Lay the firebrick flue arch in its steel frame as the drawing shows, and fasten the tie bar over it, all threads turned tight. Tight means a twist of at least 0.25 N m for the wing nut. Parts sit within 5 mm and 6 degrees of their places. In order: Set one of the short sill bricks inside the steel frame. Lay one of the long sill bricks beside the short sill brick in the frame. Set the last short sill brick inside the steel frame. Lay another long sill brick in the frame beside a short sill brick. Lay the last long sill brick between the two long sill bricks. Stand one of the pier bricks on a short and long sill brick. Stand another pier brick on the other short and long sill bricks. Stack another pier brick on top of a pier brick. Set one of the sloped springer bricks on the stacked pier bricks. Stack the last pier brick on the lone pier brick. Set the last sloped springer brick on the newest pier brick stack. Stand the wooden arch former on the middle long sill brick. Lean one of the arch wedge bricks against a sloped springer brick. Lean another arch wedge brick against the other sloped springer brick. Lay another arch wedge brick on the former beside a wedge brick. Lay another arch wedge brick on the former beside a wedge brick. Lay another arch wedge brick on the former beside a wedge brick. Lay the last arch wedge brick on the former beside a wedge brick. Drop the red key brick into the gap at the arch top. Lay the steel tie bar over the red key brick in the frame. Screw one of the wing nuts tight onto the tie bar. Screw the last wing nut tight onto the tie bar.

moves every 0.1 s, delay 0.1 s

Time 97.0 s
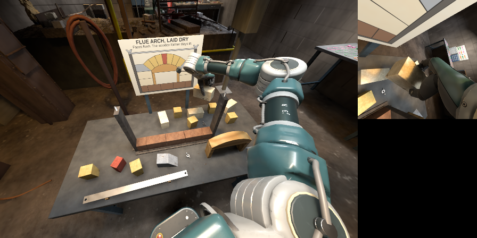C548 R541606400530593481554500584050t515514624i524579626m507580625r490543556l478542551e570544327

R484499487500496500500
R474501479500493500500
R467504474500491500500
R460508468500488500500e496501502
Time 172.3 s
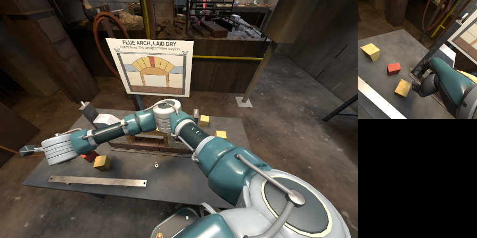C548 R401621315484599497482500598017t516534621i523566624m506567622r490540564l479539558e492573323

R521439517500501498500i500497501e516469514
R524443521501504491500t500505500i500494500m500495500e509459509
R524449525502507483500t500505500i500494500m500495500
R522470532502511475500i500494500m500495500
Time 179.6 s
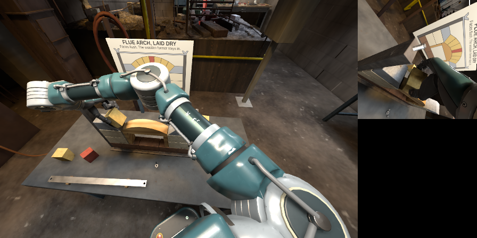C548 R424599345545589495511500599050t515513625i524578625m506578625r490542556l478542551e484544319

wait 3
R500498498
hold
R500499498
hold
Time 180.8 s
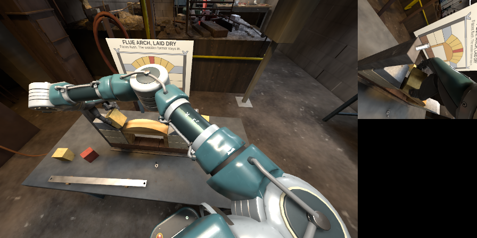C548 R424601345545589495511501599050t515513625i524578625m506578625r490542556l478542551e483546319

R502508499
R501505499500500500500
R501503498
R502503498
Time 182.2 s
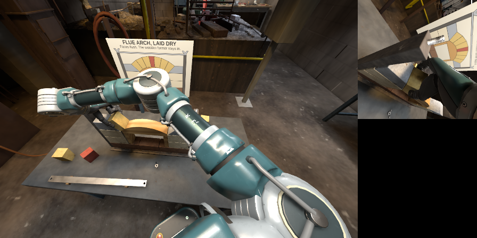C548 R425606345545589494511501599057t515509625i524581626m506581626r490542556l478542551e484548320

R500487499500498501500t500489500i500514500m500514500r500498506l501498505
R501476498501495502500i500509500m500510500l501499504
R505463499501491502500t500497500m500504500r500500503l501498504
R510454499500487503500r500500502l500500504e524464510
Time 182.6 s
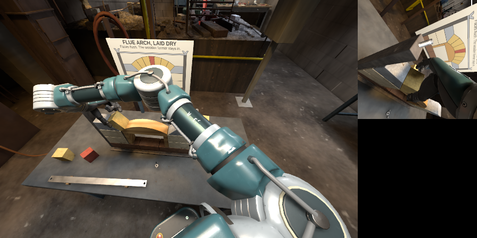C548 R425601345544590496507501600081t515498625i524595626m506594626r490540561l479540555e486545321

R520449501499483505500r500500502l500500504e541457515
R532450503499479506500r500500502
R546463505498475507500r500500502
R556478506497473508500r500500502
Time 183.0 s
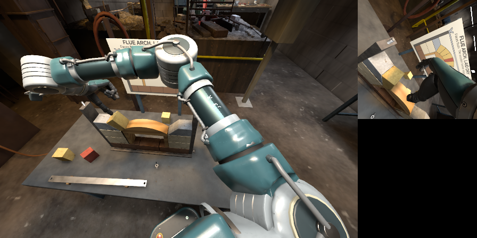C548 R433581346538592506483501598081t515499624i524595626m506595626r490540564l478539559e503530327

R561494507496472508500
R562506507496472507500
R561515506495472506500
R559519505494473506500
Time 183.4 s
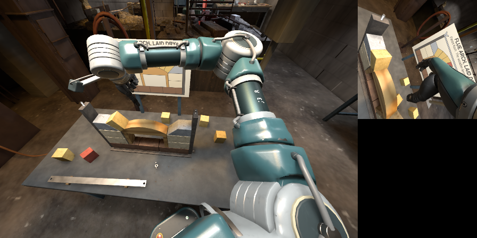C548 R457577349523596513444502583081t515499624i524595626m506595626r490540566l479539560e543533334

R558522504494473505500
R558524505494473504500
R558525505493474504500
R558527504493476503500
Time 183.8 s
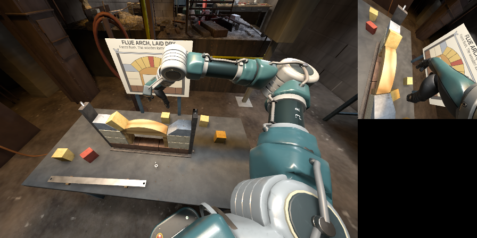C548 R484588352509599510413503550081t515499624i524595626m506595626r490540566l479539560e586548318

R557528504493477503500
R557529504494479502500
R556531503495482501500
R556532501496486500500
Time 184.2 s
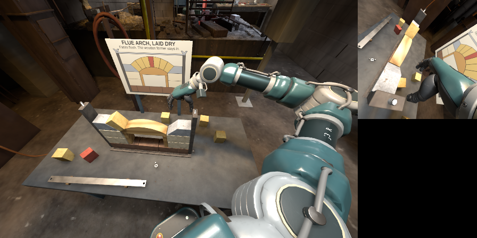C548 R509600353502600502402501519081t515499624i524595626m506595626r490540566l479539560e601553303

R555533500498492500500
R554534500
R553535499
R552537498
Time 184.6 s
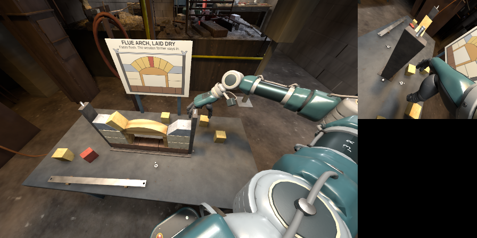C548 R529612353500600499400501509081t515499624i524595626m506595626r490540566l479539560e607554294

R551539498
R549540497
R544539497
R537537497
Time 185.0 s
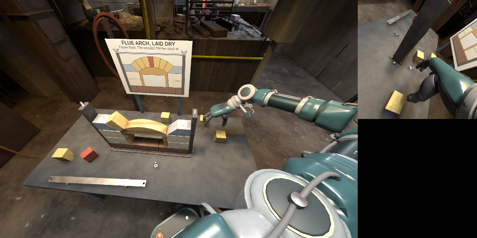C548 R553631352500600498400500509081t515499624i524595626m506595626r490540566l479539560e611552286

R526532497
R516525497
R507514498
hold
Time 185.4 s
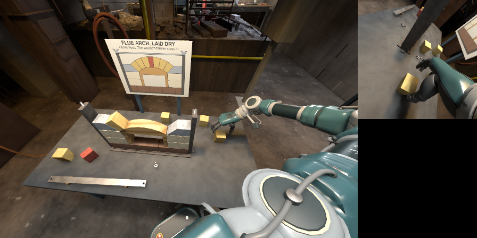C548 R563643351500600498400500509081t515499624i524595626m506595626r490540566l479539560e611553287

hold
hold
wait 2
R499498499
hold
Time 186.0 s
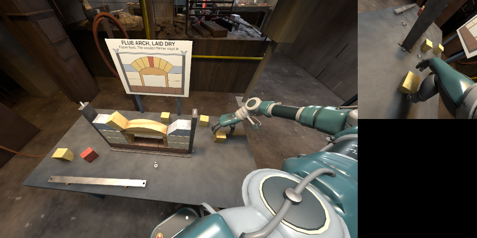C548 R564644351500600498400500509081t515499624i524595626m506595626r490540566l479539560e610553287

R499499499
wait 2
R499508499t500505500i500497500m500496500
R499517500
R499520500t500505500i500497500m500495500
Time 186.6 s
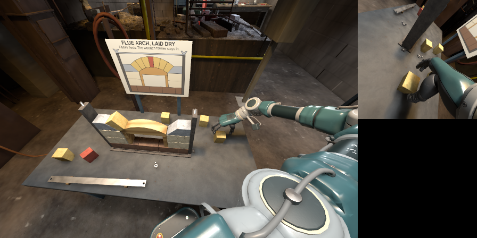C548 R564645351500600499400500509079t515500624i524594626m506594626r490540566l479539560e610553288

R499518500t500505500i500497500m500495500
R499514500t500505500i500497500m500495500
R499510498t500505500i500497500m500495500
R500506498t500504500i500497500m500495500
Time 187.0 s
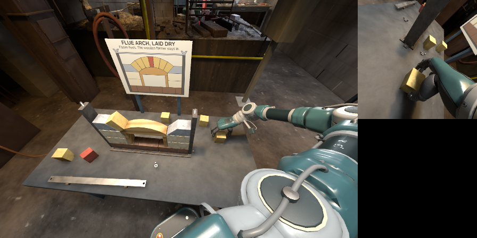C548 R563654351500600498400500509066t515507624i524590626m506587626r490540566l479539560e608555292

R500503499500500500500t500504500i500497500m500495500
R499501499t500504500i500496500m500495500
Rt500504500m500494500
Rt500504500i500496500m500500499
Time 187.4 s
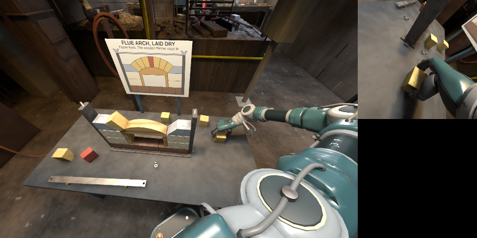C548 R563655352500600498400500509058t515511624i524586626m506582626r490540566l479539560e607556293

Rt500499500i500496500
Ri500496500
Ri500495500
Ri500499500
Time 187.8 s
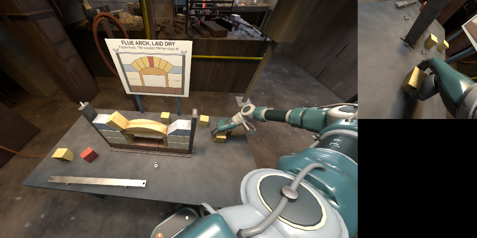C548 R563656351500600498400500509056t515511624i524582626m506582625r490540566l479539560e607556293

Rt501515499i499494499m500493499r500500499l500500499
Rt502530495i499486498m500486498r500500497l501500497
Rt503541489i498480496m500481495
Rr500500497
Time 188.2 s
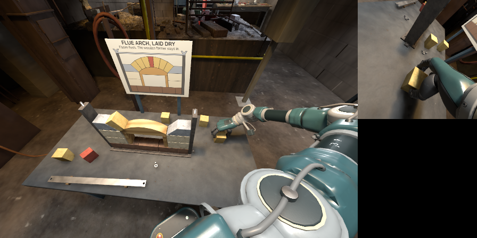C548 R563656351500600498400500509052t515513624i524580625m506580625r490540564l479539558e607556293

Rt503541488i498478496m499480495r500500497l501500498
Rl500500498
Rr500500497l500500498
Rr500500497l500500498
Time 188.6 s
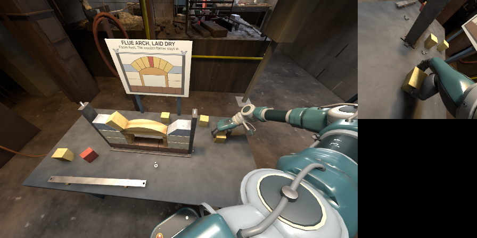C548 R563656351500600498400500509050t515514625i524579625m506580625r491540561l479539555e607556293

R499498499
R497490500r499501498l500501498
R493479501
R488467502
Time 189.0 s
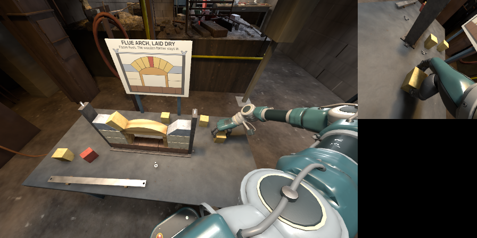C548 R563654351500600498400500509050t515514625i524579626m506580625r490540558l479540553e608555292

R484457503501498500500m500480494r500501499l500501499
R479448504503493500500
R475443504505488500500
R473441503506484500500m499480494r500502499l500501499
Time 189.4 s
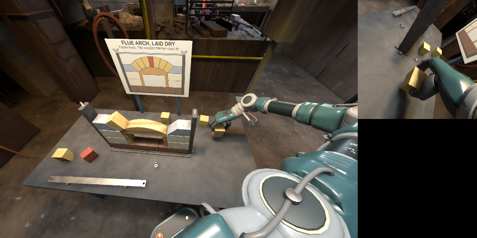C548 R557637354500600500400500504050t515514625i524579626m507580625r490541557l478541552e610553288

R473441503507481500500
R472442502507480501500
R471443501508479502500
R470443499508477504500
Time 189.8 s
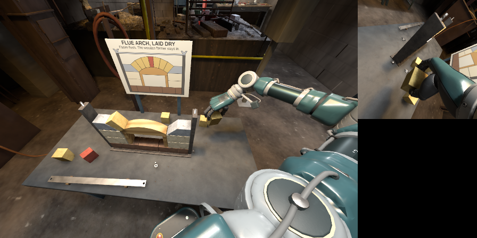C548 R544610356498599512403501474050t515514625i524579626m506580625r490543556l478542551e608553292

R469444498508475504500
R468447496509475505500
R465451493509474506500
R461457488508473507500
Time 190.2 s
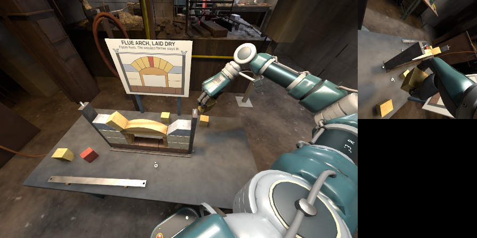C548 R530587356484596522419500441050t515514625i524579626m506580625r490543556l478542551e602553301

R457466484507472508500
R455485479506472509500
R454505475506473509500
R458526473505474509500
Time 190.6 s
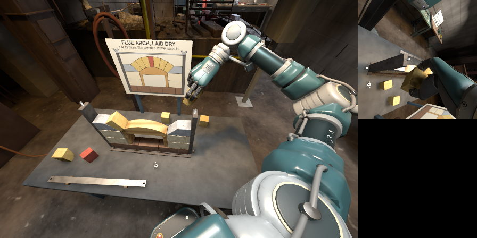C548 R511576349464591520450499413050t515514625i524579626m506580625r490543556l478542551e594553311

R463538474503476509500
R470541479502480508500e490502510
R476538483501485507500e491500508
R483530488501489505500t505541488
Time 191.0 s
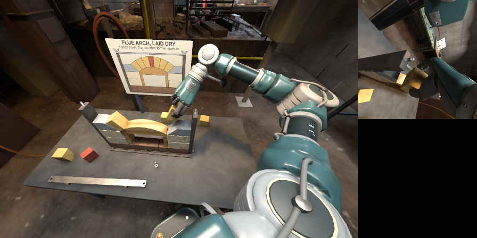C548 R497590340449585510478499402050t515514625i524579626m506580625r490543556l478542551e590556315

R489522492500492504500
R494511496500496502500
hold
hold
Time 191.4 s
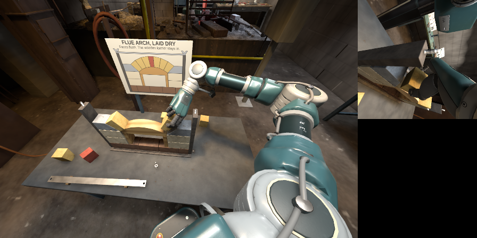C548 R491599337443582504490498400050t516514625i524579626m506579625r490543556l478542551e587558318

R500498499501500500500
hold
R500500499t502541487
R500504498501500501500
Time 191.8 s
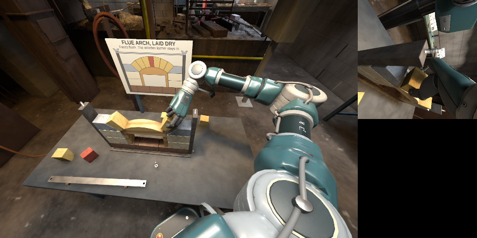C548 R491599337443582505490499400050t516514625i524579626m506579625r490543556l478542551e587558318

R500507498501499502500
R500509498
R499509499501500501500
R498508499
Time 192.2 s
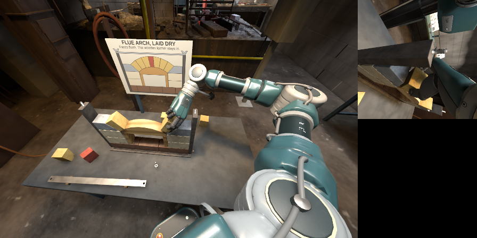C548 R491603337441581505491500400050t516514625i524579626m506580625r490543556l478542551e587559317

R498506498
R498504498
R498502499
R498501499
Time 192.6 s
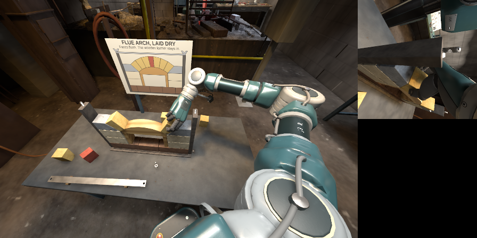C548 R491606337441580505491500400050t516514625i524580626m506580625r490543556l478542551e587560318

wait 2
Rt500521497i499489499m499489498
R500500499t501500500i500499500m500499500
Rt500499500i500501500m500501500
Rt500499500i500502500m500502500
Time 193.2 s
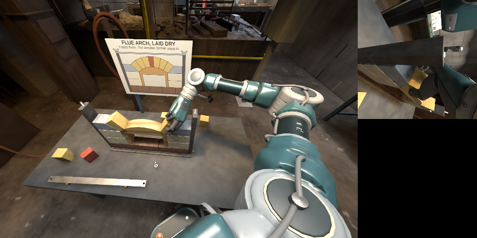C548 R490606337441580505491500400052t516513625i524580626m506580625r490543556l478542551e586560318

Rt500499500i500502500m500502500
R500499498t500498500i500503500m500502500
R500498498t500492499i500508500m500508500r500500503l501498502
R500496498t499489500i500512500m500513500r500499504l500499503
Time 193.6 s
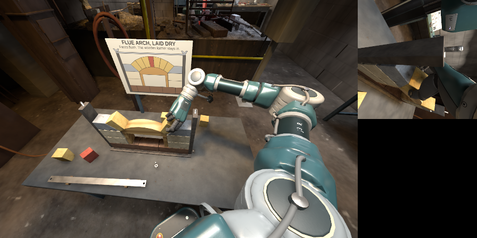C548 R491606337441580505491500400058t516510625i524584626m506583625r490543556l478542551e587560318

R500488498500501499500t499489500i500512500m500513500r500498507l501498506
R500477498500503498500t499494500i500505500m500506500l500499504
R499466499499509494500m500501500r500501503
R498460504498515490500r500500502l500500502
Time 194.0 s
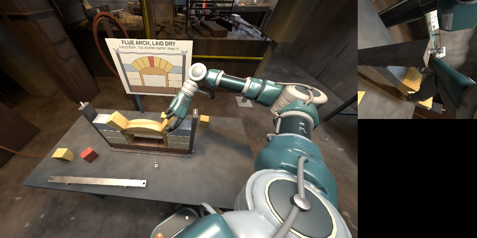C548 R491599337443582507487500401082t515498625i524596626m506596625r490541563l478540557e587558317

R497465520496522487500m500499500r500500502e491485508
R496477537494526485500
R497496546492528484500r500499501l501500501
R498513545491528484500r500499501
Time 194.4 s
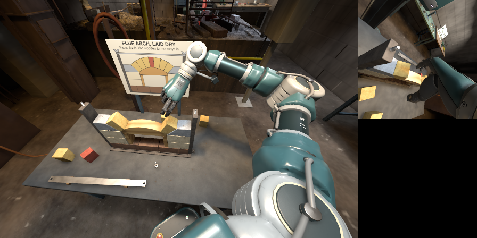C548 R491588352469594517451499413081t515498624i524595626m506595625r490541565l478540558e581553322

R500530535490528485500
R502545523489528487500l500499501e490505506
R504554513488527489500e496509502
R504558506487526491500e496514502
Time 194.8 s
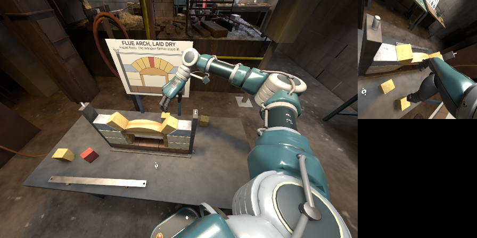C548 R492603362492599509423500436081t515498624i524595626m506595625r490540566l479539559e576554325

R503562502487525492500e495519502
R502561501488523493500e495520501
R502558500490519495500e494519501
R502552499492515497500
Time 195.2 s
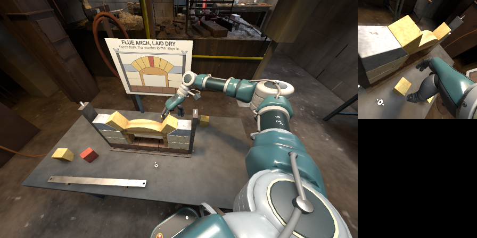C548 R494628363504599490406501466081t515498624i524595626m506595625r490540566l479539560e573560326

R501541498494511499500
R500530498496507500500
R500515499
R500504499500501500500
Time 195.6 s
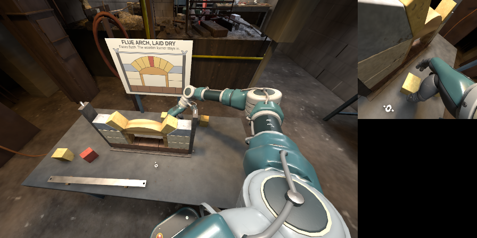C548 R495644363504598481402500480081t515498624i524595626m506595625r490540566l479539560e571568326

hold
hold
R500508499t500503500i500499500m500497500
R500517499t500505500i500497500m500495500
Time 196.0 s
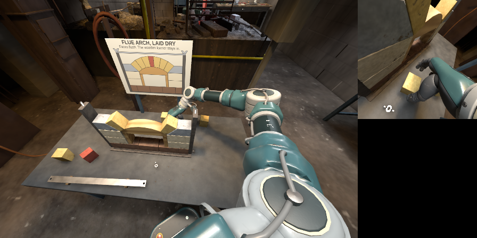C548 R495645363504598481402500481080t515499624i524595626m506594625r490540566l479539560e570569327

R499520498m500495500
R499518498t500505500i500497500m500495500
R500514498t500505500i500497500m500495500
R500510499i500497500m500495500
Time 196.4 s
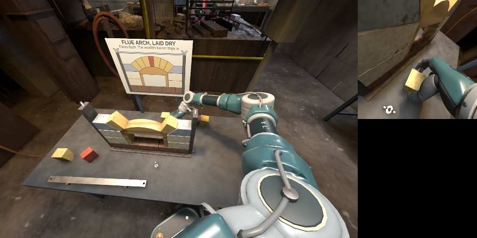C548 R495653362504598481402500481070t515504624i524591626m506589625r490540566l479539560e569572327

R499505499t500504500i500497500m500495500e496500501
R499503499t500504500i500497500m500495500
R500501499t500504500i500497500m500495500
Rt500504500i500497500m500495500
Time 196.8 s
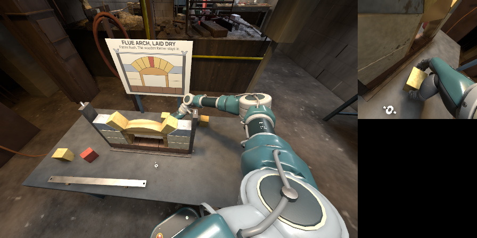C548 R494656362504598481402500480060t515509624i524588626m506582625r490540566l479539560e567573327

Rt500504500i500497500m500498500
Rt500504500i500496500m500500499
Rt500499500
Ri500496500
Ri500496500m500500501
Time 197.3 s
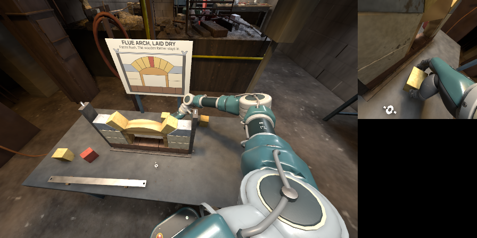C548 R495656362504598481402500480056t515511624i524583626m506582625r490540566l479539560e567573327

Ri500496500
Rt501509499m500496499
Rt502525496i499490498m500488497r500500498l500501498
Rt503538491i498482497m500482495r500500497l501500497
Rt503539489i498480496m499482495l501501497
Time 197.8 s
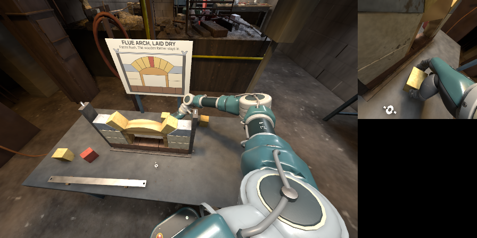C548 R495656362504598481402500480052t515513624i524580626m506581625r490540565l479539559e567573327

Rt503540488i498478495m499479494r500500497l501501497
Rr500500497
Rl500500498
R499498499t503540488i498478496r500500497l500500498
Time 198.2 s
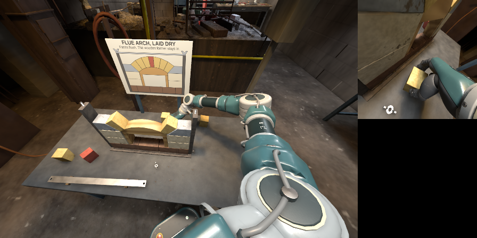C548 R495656362504598481402500481050t515514624i524580625m506580625r490540561l479540555e567573327

R498490499
R496480499r500501497l500501498
R492467500
R486458500501502500500
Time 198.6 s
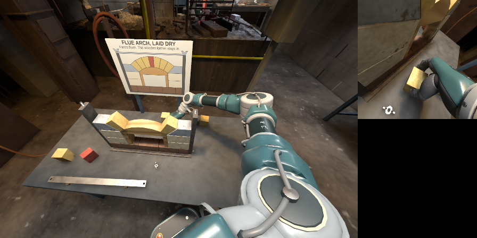C548 R494652362504598481402500481050t515514624i523579625m506580625r491540558l479540553e568572327

R478451501502509500500r499501499l500501499e504478502
R473448500503517500500e508473500
R471447499505524500500
R471449498506528499500m500480495r500501499l500500499
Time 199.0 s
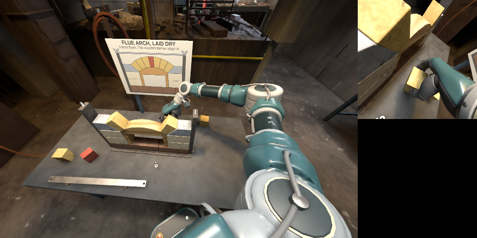C548 R485633364502599484400501494050t514514624i523579625m506580625r490541557l478542552e570562327

R471452497506529499500
R472456496506529499500
R473459495506530498500e488469504
R474461494506531497500e480469506
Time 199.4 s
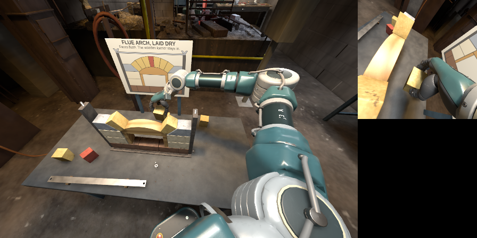C548 R474613364500600493406503535050t514514624i524579625m506580625r490542556l478542551e571550328

R473461492506532496500
R470462490505533495500
R467465486505534495500
R464471482505534494500e434471506
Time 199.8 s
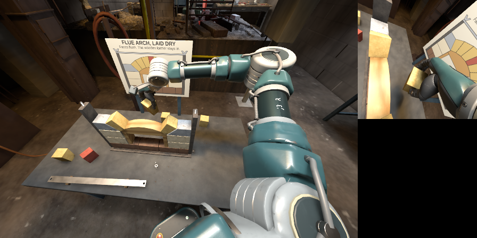C548 R462597362506600502432502574050t514514624i524579625m506580625r490542556l478542551e559537331

R461480477504534493500e424473501
R459489472502534492500e418481495
R461500470501531493500e421492490
R466507471501526494500e431501487
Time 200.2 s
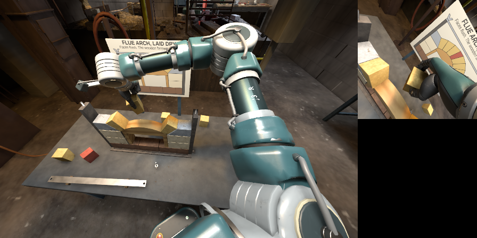C548 R445588352518598503481501598050t514514624i524579625m506580625r490542556l478542551e520526331

R476512476500520495500e447507488
R486513483500515496500e463509491
R494510490500509497500e478507494
R498504495500504499500
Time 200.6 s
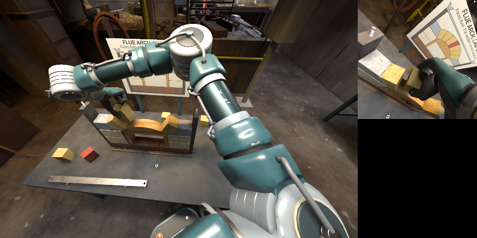C548 R437592345524597498507500600050t514514624i524579625m506580625r490542556l478542551e506528328

hold
hold
hold
hold
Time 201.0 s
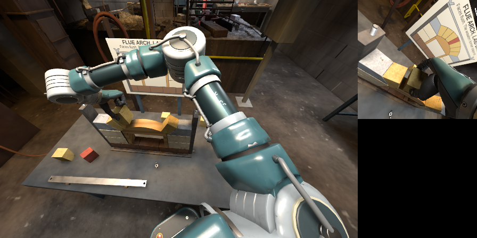C548 R436593344525597497511500599050t514514624i524579625m506580625r490542556l478542551e504528327

hold
R499500498
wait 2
R500500499
R499504499500501499500
